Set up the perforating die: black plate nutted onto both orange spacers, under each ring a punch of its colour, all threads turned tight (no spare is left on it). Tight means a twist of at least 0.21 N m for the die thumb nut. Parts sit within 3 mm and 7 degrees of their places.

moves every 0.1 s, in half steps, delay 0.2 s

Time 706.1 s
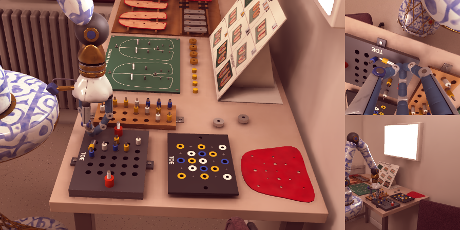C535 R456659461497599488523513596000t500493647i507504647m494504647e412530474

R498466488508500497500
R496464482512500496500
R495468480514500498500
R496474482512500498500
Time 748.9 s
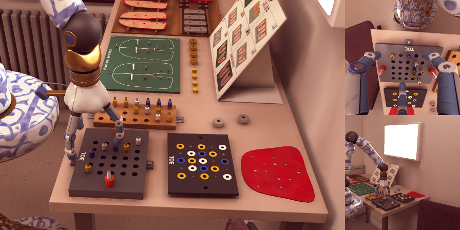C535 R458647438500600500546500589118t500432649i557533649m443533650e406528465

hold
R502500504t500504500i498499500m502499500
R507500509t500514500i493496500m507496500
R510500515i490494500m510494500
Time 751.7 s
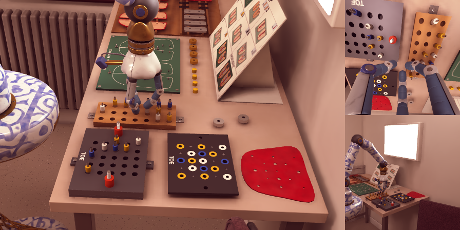C535 R485647473499600499542501591018t500478646i512507645m488507646e421533474

R522502531t500500501i501500500m500500501
R522502531t500501500i499499500m502499500
R522504529500498500500t500502500i501500501m499500500
R522506529t500503499i499499500m502499499
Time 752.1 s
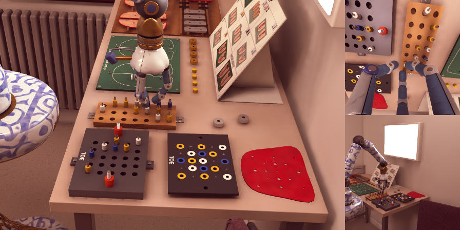C535 R490647480499600500541500591017t500481647i513508646m487508646e425535476

R522508531i498499499
R522510531t500501500i501501500m498501500
R522512529500498500500t500500501m498501501
R522512529
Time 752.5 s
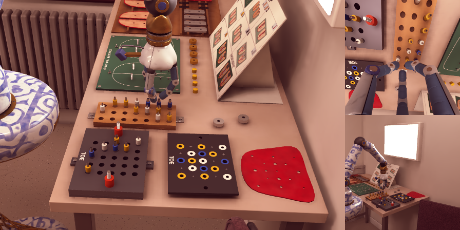C535 R495648486499600500540501592013t500484646i513507646m488507646e429538478

R522514529i501501501
R519514526
R515512520502498498500
R512508515
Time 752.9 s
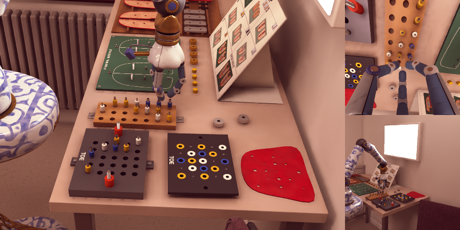C535 R499651493499600499539501592016t500484647i514508646m486508647e435541481

R510506513
R505504509
R503504506
R502502502
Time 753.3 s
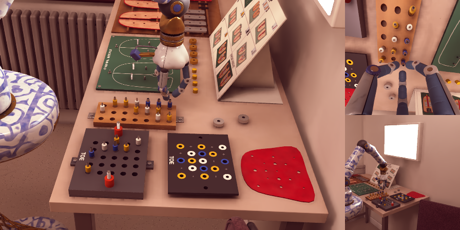C535 R502653497500600500539500592017t500484647i514508647m486508647e437543483

R502500502
hold
hold
hold
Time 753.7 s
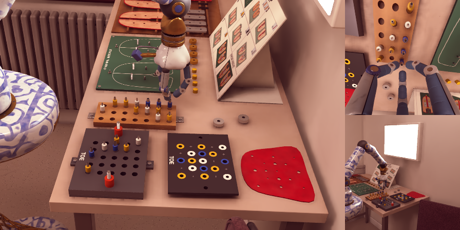C535 R503654497500600500539500592017t500484647i514508647m486508647e438544483

R500504498
R501510496
R502518498
R500526500
R498526500
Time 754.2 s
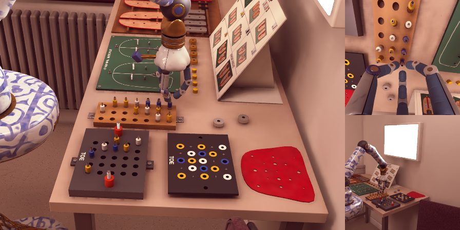C535 R503655497500600500539500592017t500484647i514508647m486508647e438544483

R500522500
R500514500
R500510500
hold
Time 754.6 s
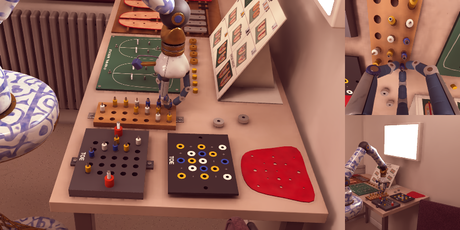C535 R503661497500600500539500592017t500484647i514508647m486508647e441546483

hold
hold
R500502498t500505500i496497500m505497500
R499502496
Rt500506500i496497500
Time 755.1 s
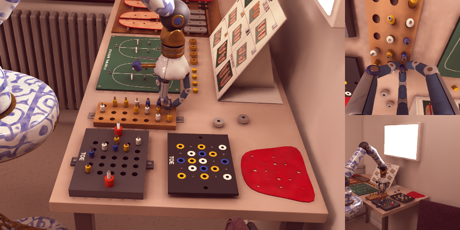C535 R503661497500600500539500592016t500484647i514508647m486508647e441547483

Rt500501500m501499500
Rt500504498i495498497m505497497
R500492500t500507496i491495495m510494494
R498462500t500509495i489494493m512493492
R497434494500502500500
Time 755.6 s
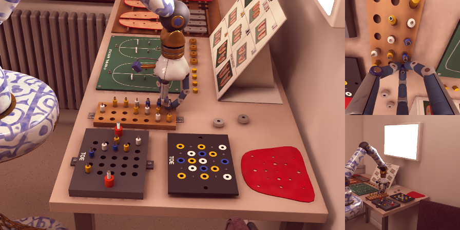C535 R503662497500600500539500592009t500488647i511506647m489506647e441547483

R488440469500514500500
R480464442500526500500m511494494
R472480421500534500500
R468488411498536502500
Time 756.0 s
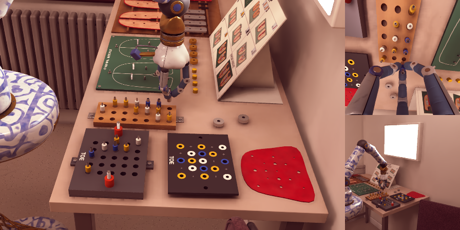C535 R502652494500600500542500591007t500489646i511506646m490506646e436542481

R466492408498536502500e475484481
R468496405500536500500
R468498407500536500500
R466500408498536502500
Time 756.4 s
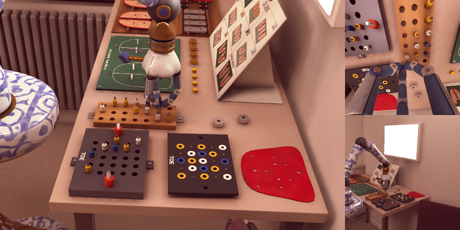C535 R495649476500600500564500576007t500489646i511506646m490506646e429538476

R466504408498536502500
R468506409500536500500
R472510421500534500500
R478514436498530500500
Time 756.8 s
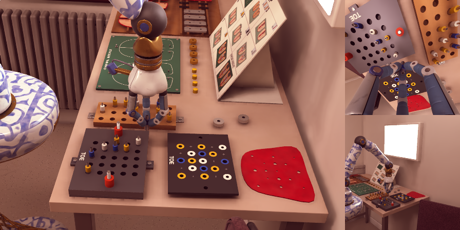C535 R488649456500600500583500556007t500489646i510506646m490506646e426535471

R487524465498518500500
R496530488
R500526500
R500518500
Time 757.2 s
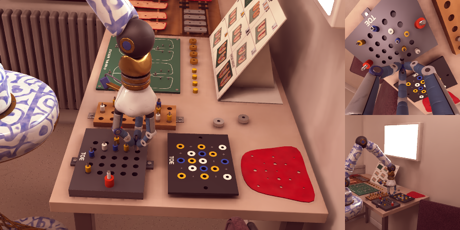C535 R483652442500600500592500538007t500489646i511506646m490506646e426536466

R500510500
R500506500
hold
hold
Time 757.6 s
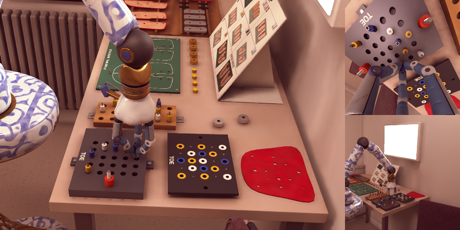C535 R483657442500600500592500538007t500489646i511506646m490506646e429538466

hold
R502502500
R502504498
R502506498
R502508500
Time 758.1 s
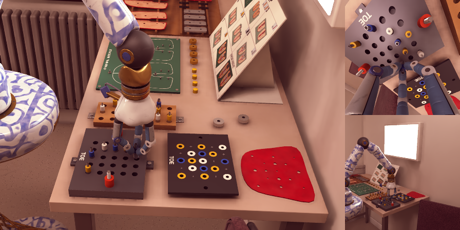C535 R483657442500600500592500538007t500489646i511506646m490506646e429538466

R500510500
R500512500
R500512500
R500512500
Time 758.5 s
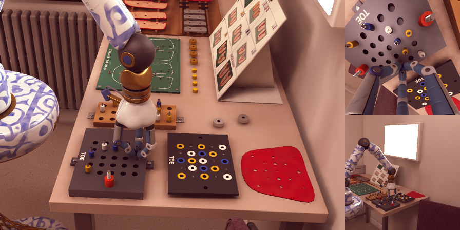C535 R483659442500600500592500538007t500489646i511506646m490506646e431539465

R500508500
hold
hold
Rt500504498i495497497m506497497
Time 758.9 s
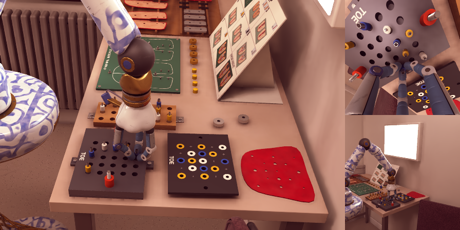C535 R483661442500600500592500538007t500489646i511506646m491506646e432540465

Rt500501500i499500500m501500500
Rt500499500i501500500m499500500
Rt500498500i501501500m498501500
Rt500498500i502501500m498501500
Rt500498500m498501500
hold
Rt500498500m498501500
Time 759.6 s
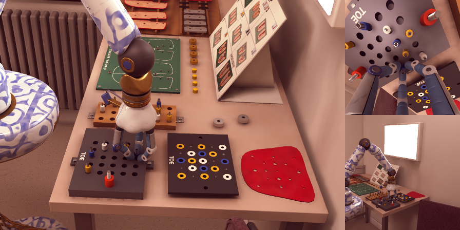C535 R483661442500600500592500538012t500487647i513507646m488507647e432540465

R500484500
R500458500
R504450514500508500500t500499500
R511460539500520500500
R518474564500530502500
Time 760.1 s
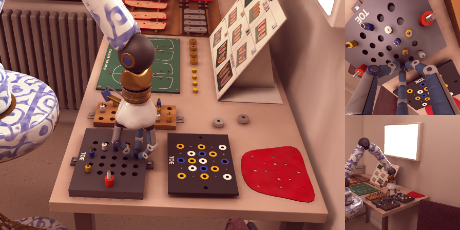C535 R484657442500600500592500538015t500485647i514508647m486508647e430538466

R522484578500534502500
R523494582500534500500
R523498584500534500500
R523500586502534500500
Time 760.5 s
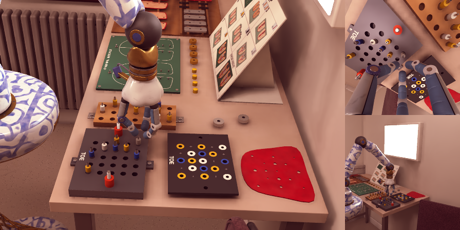C535 R487651454499600500598501520016t500484647i514508647m486508647e427536472

R523502584502534500500
R522508576500532500500
R518514564500530500500
R514524545502524500500
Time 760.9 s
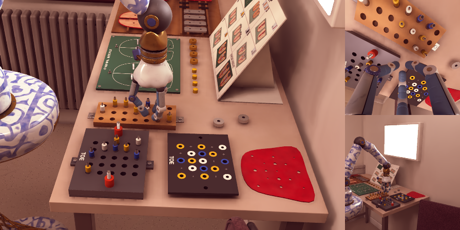C535 R492651472500600500600500494016t500484647i514508647m486508647e429538480

R507536519e521516520
R502540504
R500532500
R498520498
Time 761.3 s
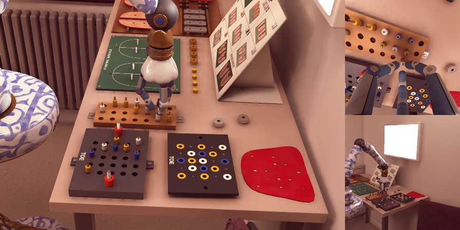C535 R495656482499600500597501478016t500484647i514508647m486508647e433541486

R500512498500500498500
R500506500
hold
R498500500
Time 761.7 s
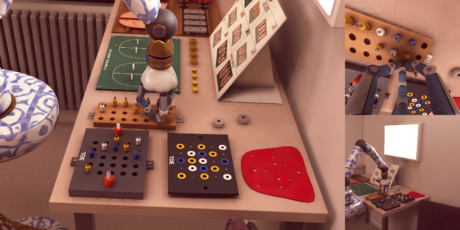C535 R495661482500600500598500478016t500484647i514508647m486508647e436543487

hold
R500500500
hold
hold
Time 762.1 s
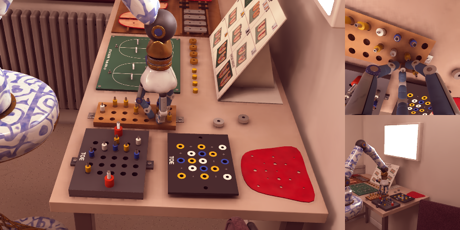C535 R495662482500600500598500478016t500484647i514508647m486508647e436543487

R500502500t500505500i496498500m504498500
hold
Rt500505500i496498500m505497500
Rt500503500m503499500
R500498500t500503498i495498497m505497497
R500492500t500506496i491495494m509495494
